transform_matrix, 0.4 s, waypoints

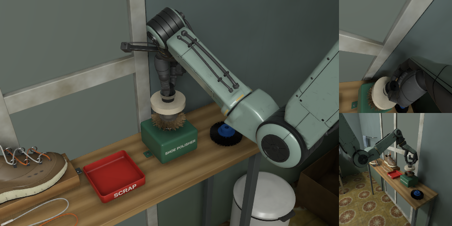R 639 14 225, 0 0 -100, 73 -68 0, 27, tips 20 33 148, 31 79 150, 8 79 149, -13 49 75. Camera -111 525 827, 65 -45 -61, -58 -82 -2
matrix: 0.684 0.730 -0.002 0.639 0.730 -0.684 -0.002 0.014 -0.002 0.000 -1.000 0.225; gripper: 0.027; thumb: 0.020 0.033 0.148; index: 0.031 0.079 0.150; middle: 0.008 0.079 0.149; ring: -0.013 0.049 0.075

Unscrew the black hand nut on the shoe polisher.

matrix: 0.179 0.984 0.004 0.639 0.984 -0.179 0.000 0.014 0.001 0.004 -1.000 0.226; gripper: 0.012; thumb: 0.021 0.050 0.143; index: 0.030 0.070 0.147; middle: 0.008 0.070 0.146; ring: -0.013 0.050 0.071
